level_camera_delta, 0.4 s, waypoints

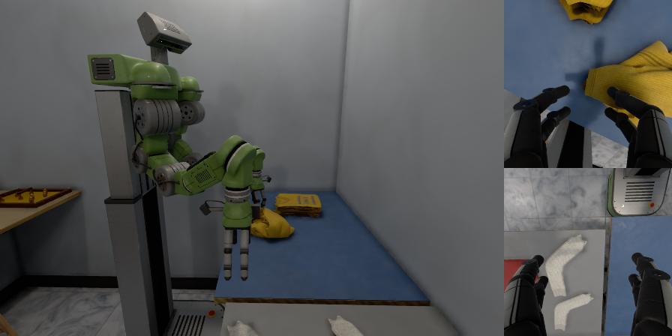R -36 364 566, 0 100 0, 3 0 100, 126, tips 18 -74 147, 18 74 147, -18 74 147, -18 -74 147. L 13 483 1180, 0 100 0, 47 0 -88, 55, tips 18 36 147, 18 -35 146, -18 -35 146, -18 35 146. Base. Camera 563, 0 24 97, 100 1 0

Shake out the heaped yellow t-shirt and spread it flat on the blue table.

R500500500m500500500r500500500 L501519499500500500501t500500499i500500500m500500500r500500500 B500500500
